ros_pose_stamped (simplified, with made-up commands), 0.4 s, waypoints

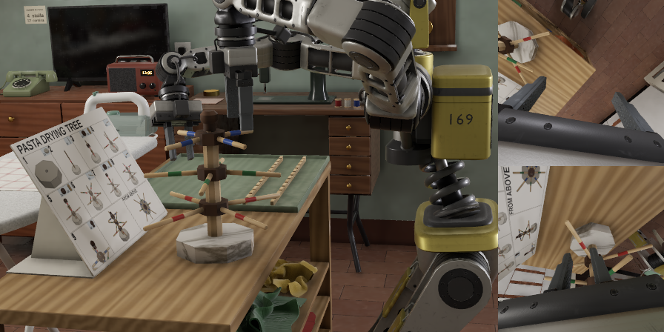R 533 -27 978, -21 43 -88, -80 -59 -10, 30. L 300 345 1135, 0 0 -100, -42 91 0, 110. Base. Camera -48 1684 1391, 24 -94 -24, -97 -23 -4
right_pose: {position: {x: 0.5325, y: -0.0274, z: 0.9780}, orientation: {x: -0.871, y: 0.425, z: 0.196, w: 0.152}}
right_gripper: {position: 0.0297}
left_pose: {position: {x: 0.2995, y: 0.3446, z: 1.1349}, orientation: {x: -0.217, y: 0.976, z: -0.002, w: 0.000}}
left_gripper: {position: 0.1100}
base: {forward: 0.0000, left: 0.0000, turn_left: 0.000}

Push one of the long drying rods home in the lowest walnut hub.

right_pose: {position: {x: 0.5518, y: -0.0193, z: 0.9216}, orientation: {x: -0.918, y: 0.308, z: 0.157, w: 0.192}}
